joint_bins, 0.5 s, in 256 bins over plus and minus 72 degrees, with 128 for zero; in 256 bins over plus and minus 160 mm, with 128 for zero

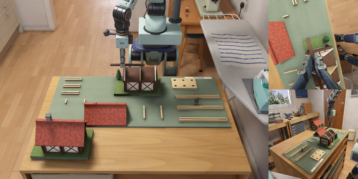R joints 2 19 -26 110 9 53 57, 431 -184 198, 0 -2 -100, -100 -1 0, 9. Torso joints 435. Base. Camera 1638 -92 1069, -75 -2 -66, -2 100 0

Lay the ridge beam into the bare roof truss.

116 119 131 145 124 119 143 0 128 128 128 128
